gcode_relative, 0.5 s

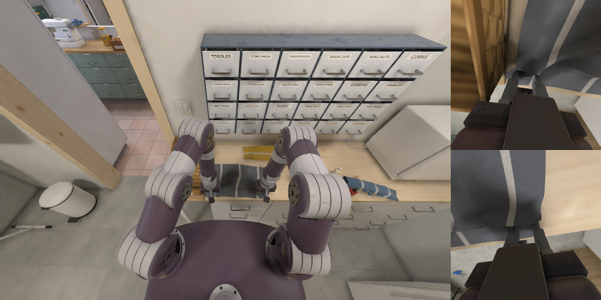R 353 -207 14, 0 0 -100, -1 -100 0, 32. L 351 78 14, 0 0 -100, -2 -100 0, 32. Base. Head 0 52. Camera 17 1 830, 62 0 -78, 0 -100 0

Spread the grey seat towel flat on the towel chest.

T1 G91 G1 X2.2 Y-2.3 Z9.8 A0.2 B0.0 C0.5 S31.5
T2 G91 G1 X-0.5 Y-0.1 Z-0.2 A0.0 B0.0 C0.0 S32.4
